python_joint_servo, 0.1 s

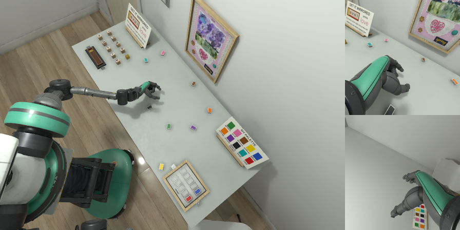R joints 60 -10 -6 127 -1 -89 101, 515 -99 559, 67 73 17, 75 -65 -13, 96, tips 15 -12 123, 21 106 124, 4 106 125, -13 107 122, -28 104 102. L joints -29 41 28 126 1 -63 125, 426 514 70, 78 0 -63, 2 -100 3, 26, tips 15 -18 125, 15 -76 126, 6 -44 74, -10 -40 66, -22 -39 59. Torso joints 269. Base. Camera 538 46 1004, -2 35 -94, 99 12 3
right.servo_j([1.048, -0.174, -0.105, 2.215, -0.014, -1.546, 1.766])
right.gripper.move(0.096)
right.move_thumb(0.015, -0.012, 0.123)
right.move_index(0.021, 0.106, 0.124)
right.move_middle(0.004, 0.106, 0.125)
right.move_ring(-0.013, 0.107, 0.122)
right.move_little(-0.028, 0.104, 0.102)
left.servo_j([-0.510, 0.723, 0.482, 2.203, 0.022, -1.107, 2.175])
left.gripper.move(0.026)
left.move_thumb(0.015, -0.018, 0.125)
left.move_index(0.015, -0.076, 0.126)
left.move_middle(0.006, -0.044, 0.074)
left.move_ring(-0.010, -0.040, 0.066)
left.move_little(-0.022, -0.039, 0.059)
torso.move(0.269)
base.move(0.000, 0.000, 0.000)

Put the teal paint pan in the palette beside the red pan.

right.servo_j([1.052, -0.174, -0.105, 2.213, -0.015, -1.548, 1.767])
left.servo_j([-0.570, 0.704, 0.602, 2.150, 0.059, -1.091, 2.153])
left.move_index(0.015, -0.075, 0.126)
left.move_little(-0.021, -0.039, 0.060)
torso.move(0.268)
